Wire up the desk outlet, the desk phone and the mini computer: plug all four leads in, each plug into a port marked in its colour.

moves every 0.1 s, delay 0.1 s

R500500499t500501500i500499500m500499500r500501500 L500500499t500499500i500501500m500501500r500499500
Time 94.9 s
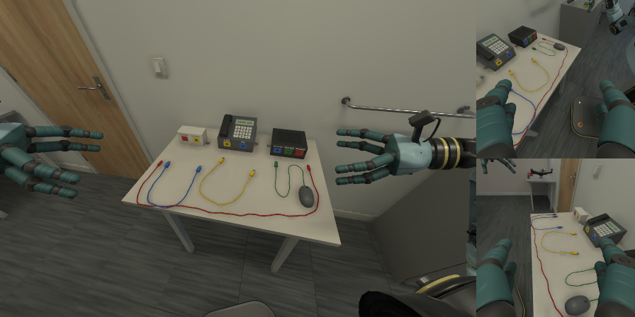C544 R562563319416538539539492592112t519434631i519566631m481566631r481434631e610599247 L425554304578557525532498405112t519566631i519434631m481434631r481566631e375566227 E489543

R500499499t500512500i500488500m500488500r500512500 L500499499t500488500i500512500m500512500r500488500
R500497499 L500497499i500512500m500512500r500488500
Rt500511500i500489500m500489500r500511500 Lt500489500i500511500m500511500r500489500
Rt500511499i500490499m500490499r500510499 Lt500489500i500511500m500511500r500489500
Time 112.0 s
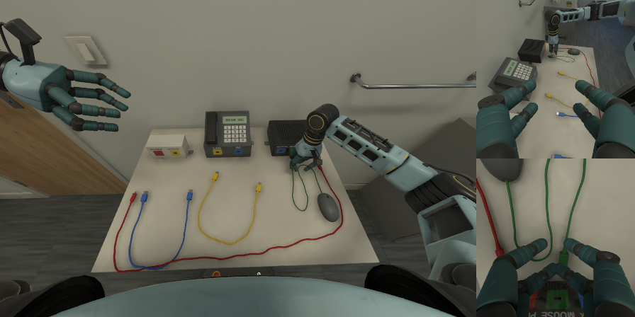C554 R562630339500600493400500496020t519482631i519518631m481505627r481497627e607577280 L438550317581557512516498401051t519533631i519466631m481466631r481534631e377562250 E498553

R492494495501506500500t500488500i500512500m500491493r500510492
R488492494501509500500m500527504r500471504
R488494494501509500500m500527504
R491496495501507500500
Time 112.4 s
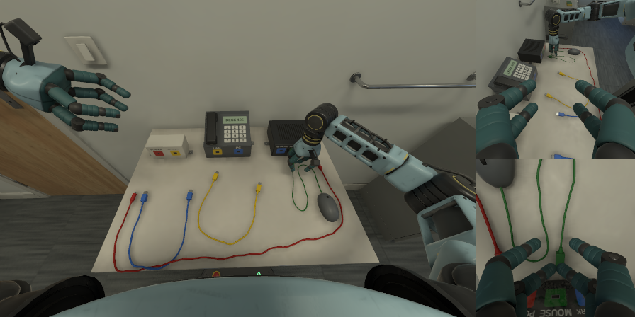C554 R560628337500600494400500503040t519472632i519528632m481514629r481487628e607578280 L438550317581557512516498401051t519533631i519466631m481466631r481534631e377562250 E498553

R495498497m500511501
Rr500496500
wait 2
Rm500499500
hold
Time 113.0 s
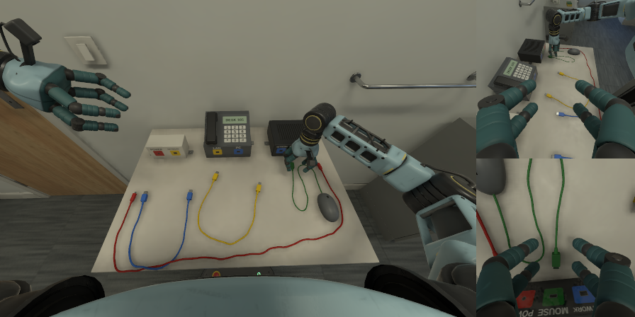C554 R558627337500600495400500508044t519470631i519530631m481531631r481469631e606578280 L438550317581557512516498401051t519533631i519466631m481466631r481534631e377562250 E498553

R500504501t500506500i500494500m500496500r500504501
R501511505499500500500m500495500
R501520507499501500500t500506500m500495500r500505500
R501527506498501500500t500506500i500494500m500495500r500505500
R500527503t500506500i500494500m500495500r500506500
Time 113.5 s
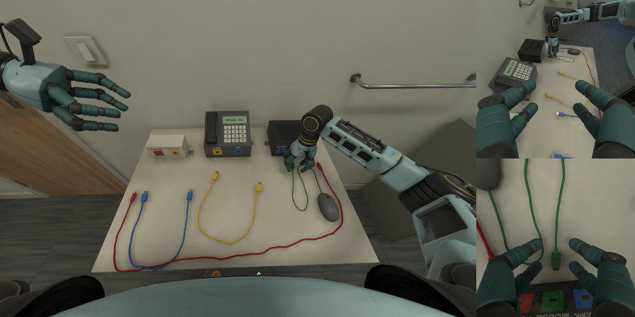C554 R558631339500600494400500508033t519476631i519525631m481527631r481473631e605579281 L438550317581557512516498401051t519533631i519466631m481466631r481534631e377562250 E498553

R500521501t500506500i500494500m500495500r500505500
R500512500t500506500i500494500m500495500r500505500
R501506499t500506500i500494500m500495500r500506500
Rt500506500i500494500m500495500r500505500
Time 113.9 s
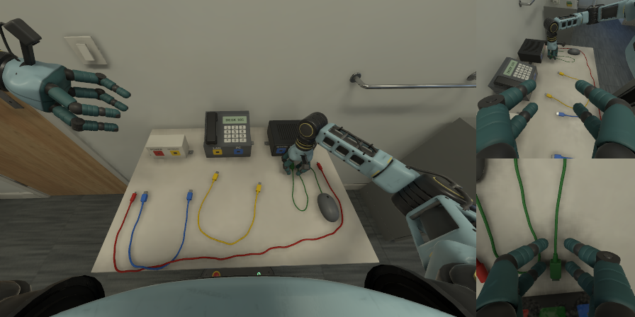C554 R558638339500600493400500508018t519484631i519518631m481521631r481479631e603581281 L438550317581557512516498401051t519533631i519466631m481466631r481534631e377562249 E498553

Rt500506500i500494500m500495500r500505500
Rt500506500i500494500m500495500r500506500
R500500499t500506500i500494500m500495500r500505500
R500501499t500506500i500494500m500498500r500503500
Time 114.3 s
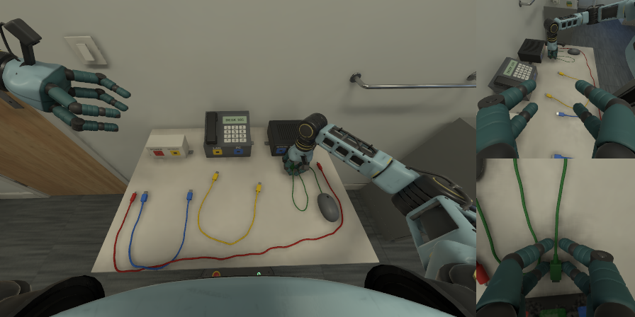C554 R558638339500600493400500508004t519491632i519511631m481516631r481485631e603581281 L438550317581557512516498401051t519533631i519466631m481466631r481534631e377562250 E498553

Ri500494500m500500499r500500499
Rt500505497i500492496m500491496r500510496
Rt500519489i500472483m500470485r500531484
Rt500531476i500457461m500454465r500546464
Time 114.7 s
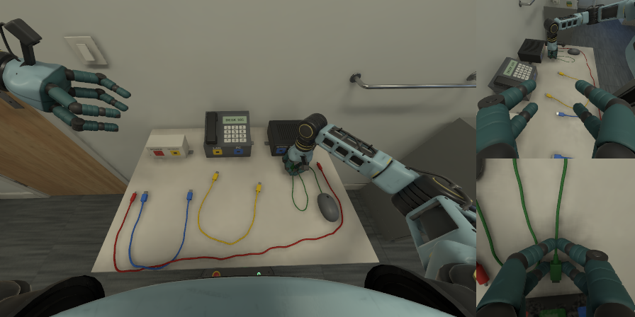C554 R558639339500600493400501508000t519495631i519507631m481515631r481486631e603582281 L438550317581557512516498401051t519533631i519466631m481466631r481534631e377562250 E498553

Rt500537466i500452443m500448447r500552446
Rt500536468
hold
Rt500534470
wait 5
Rt500508494i500473480
Rt500484502i500511500
Ri500512501
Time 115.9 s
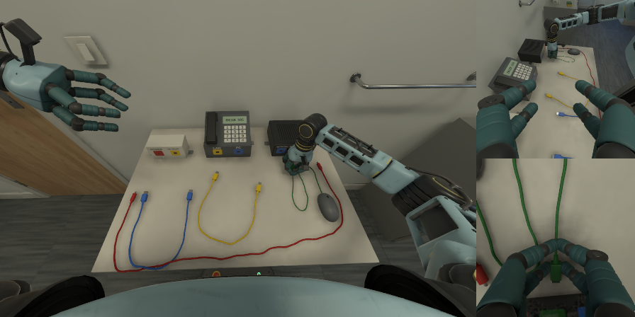C554 R558639339500600493400500508000t519497629i519506631m481513630r481488631e603582281 L438550317581557512516498401051t519533631i519466631m481466631r481534631e377562250 E498553

Ri500513502
Ri500508501
hold
hold
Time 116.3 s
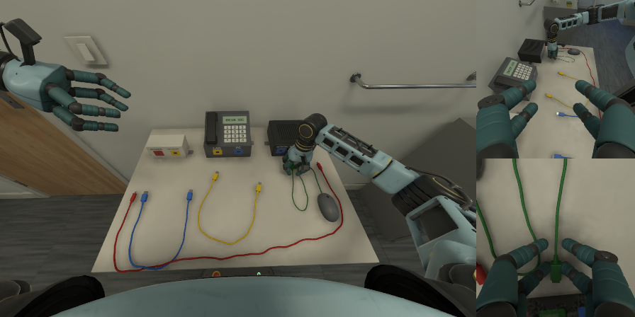C554 R558639339500600493400500508018t519483631i519517631m481513630r481488631e603582281 L438550317581557512516498401051t519533631i519466631m481466631r481534631e377562250 E498553

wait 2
R501487499500497500500
R503475500500493500500
R508470501500490500500
R513476502499490500500
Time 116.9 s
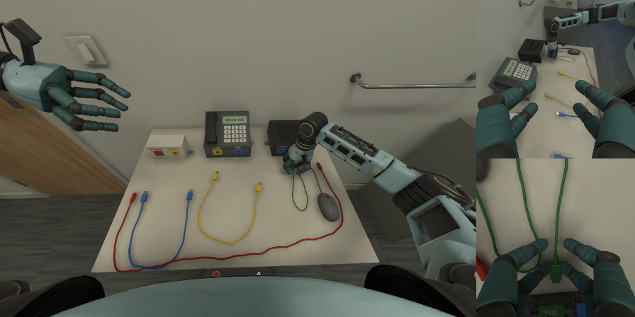C554 R558636339500600493400500506020t519482631i519518631m481513630r481488631e603581281 L438550317581557512516498401051t519533631i519466631m481466631r481534631e377562249 E498553

R512486502499492500500
hold
hold
hold
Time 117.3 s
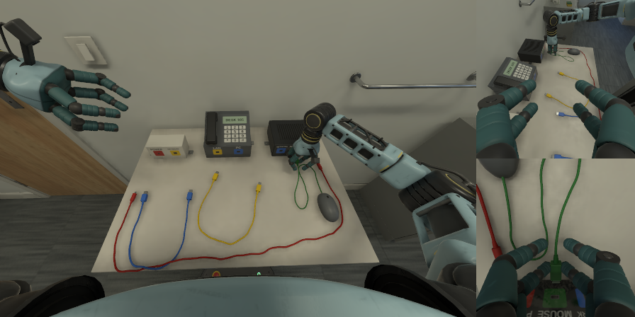C554 R561630340501600492400500496020t519482631i519518631m481513630r481488631e605578281 L438550317581557512516498401051t519533631i519466631m481466631r481534631e377562250 E498553

hold
R501500508500501500500
R501501516
R501501520
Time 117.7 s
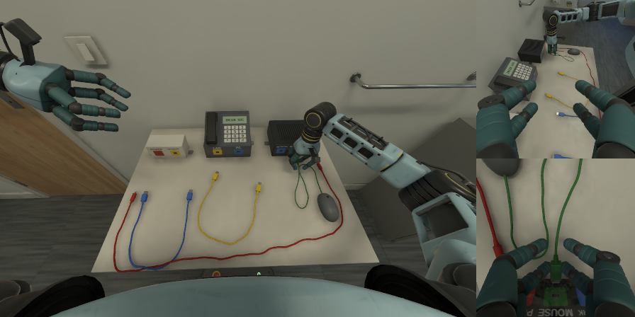C554 R561630341501600492400500496020t519482631i519518631m481513630r481488631e605578282 L438550317581557512516498401051t519533631i519466631m481466631r481534631e377562250 E498553

R500501518500501500500
R500499514
R500499511
R500499509
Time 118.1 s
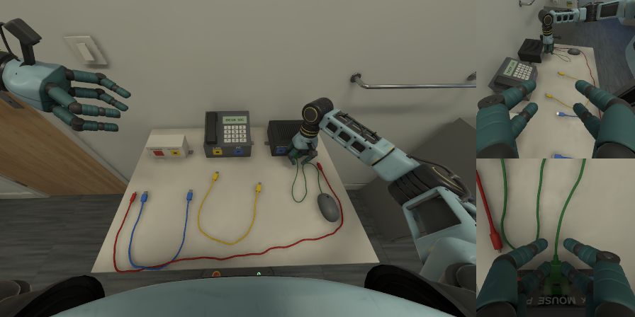C554 R561630347501600491400500497020t519482631i519518631m481513630r481488631e601578285 L438550317581557512516498401051t519533631i519466631m481466631r481534631e377562249 E498553

R500499508501500500500
R501500507
R501500505
hold
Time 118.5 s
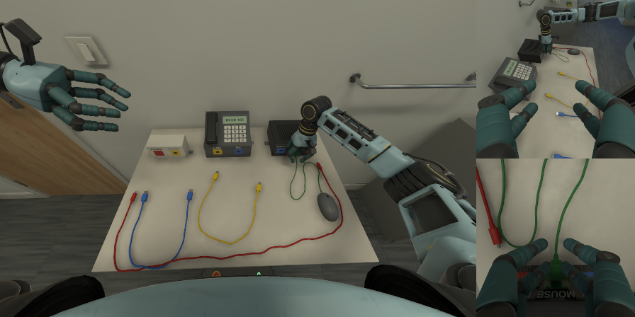C554 R561630350501600492400500497020t519482631i519518631m481513630r481488631e599578288 L438550317581557512516498401051t519533631i519466631m481466631r481534631e377562250 E498553

hold
hold
R501500503
R501500505
R501500506
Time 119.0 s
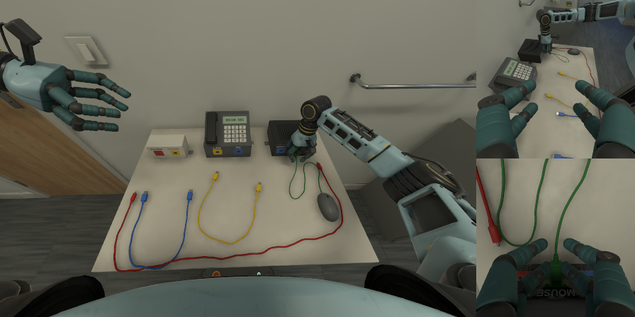C554 R561630350501600492400500497020t519482631i519518631m481513630r481488631e598578288 L438550317581557512516498401051t519533631i519466631m481466631r481534631e377562250 E498553

R501500505
R501500502
R501500498
R501500497
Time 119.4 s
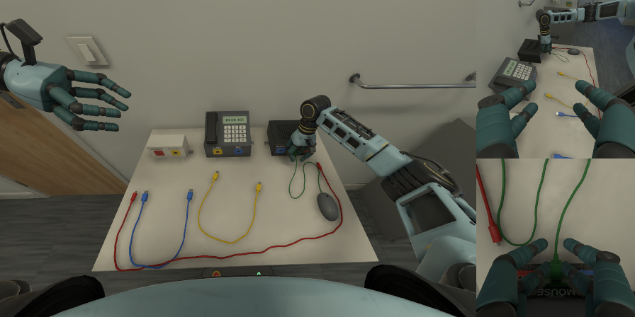C554 R561630351501600492400500497020t519482631i519518631m481513630r481488631e598578289 L438550318581557512516498401051t519533631i519466631m481466631r481534631e377562251 E498553

hold
hold
R501500498
hold
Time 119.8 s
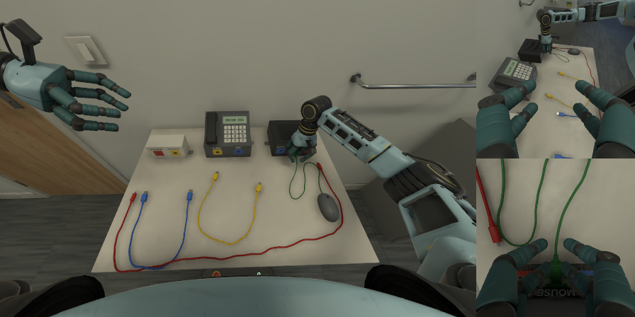C554 R561630350501600492400500497020t519482631i519518631m481513630r481488631e599578287 L438550317581557512516497401051t519533631i519466631m481466631r481534631e377562250 E498553

hold
R501500499m500466479r500534479
R501498499m500499500r500499500
R501487495t500498500i500502500m500502500r500498500
R497475489502500500500t500495500i500505500m500504500r500496500
R481469480509500500500t500489500i500511500m500512499r500487499
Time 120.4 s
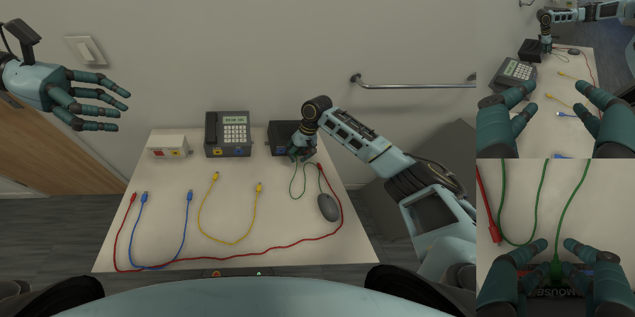C554 R561629349501600492400500497021t519482631i519518631m481516631r481485631e599577287 L438550317581557512516498401051t519533631i519466631m481466631r481534631e377562249 E498553

R462473471517500501500t500490500i500510500m500515500r500485500
R445483465527500504500m500511500
R437493464534500508500m500506500
R433500464537499512500e513515476
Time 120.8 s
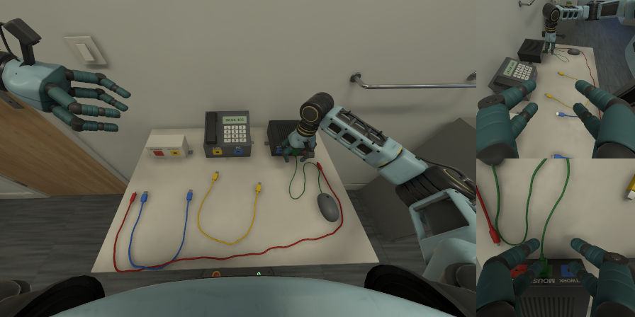C554 R552621343500600508400501497041t519471631i519528631m481528631r481473631e604577283 L438550317581557512516498401051t519533631i519466631m481466631r481534631e377562249 E498553

R430503465536499516500e506520479
R428502466528498518500e494523488
R426501467519497518500
R426500468508496517500
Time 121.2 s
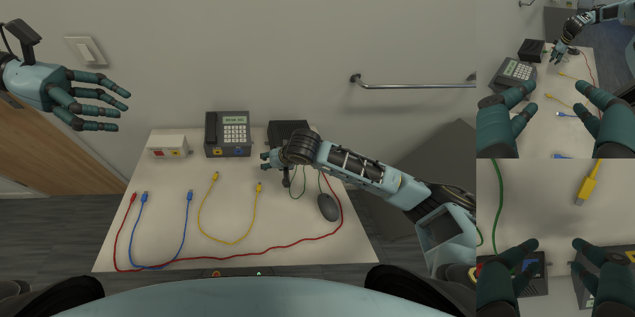C554 R530621333488588545401489495043t519470631i519530631m481530631r481470631e606583276 L438550317581557512516498401051t519533631i519466631m481466631r481534631e377562250 E498553

R426500469501496514500
R427500469493496511500
R427499470488496506500
R427498471479497499500
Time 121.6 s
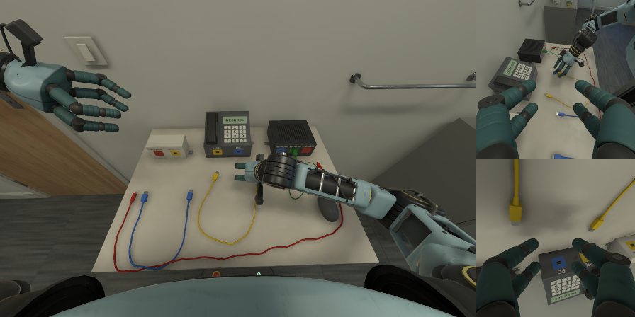C554 R506621323472583549404473490043t519470631i519530631m481530631r481470631e595592279 L438550317581557512516498401051t519533631i519466631m481466631r481534631e377562250 E498553

R427497472473497491500
R427496473468498484500
R426497472467498479500e391473526
R426500470471498479500e396457520
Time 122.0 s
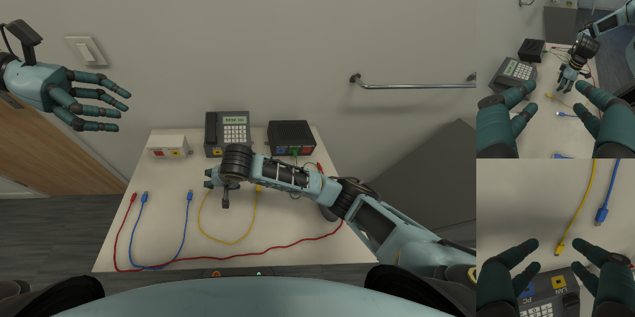C554 R483622314477594525403477495043t519470631i519530631m481530631r481470631e567595289 L439550317581557512516498401051t519533631i519466631m481466631r481534631e377562250 E498553

R429505470478499481500e407447511
R442513475487500488500e429453503
R458519481494500494500e451469496
R476516489
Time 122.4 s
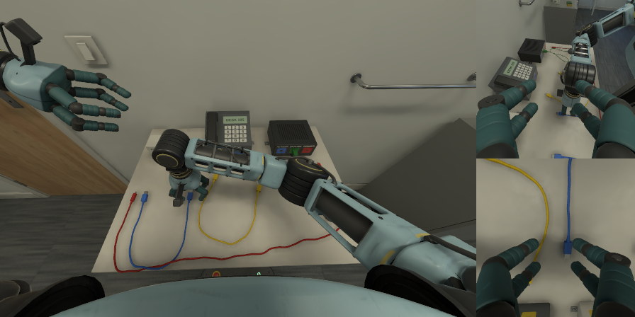C554 R461623304499600497400499496043t519470631i519530631m481530631r481470631e536580293 L439550317581557512516498401051t519533631i519466631m481466631r481534631e378562250 E498553

hold
hold
hold
hold
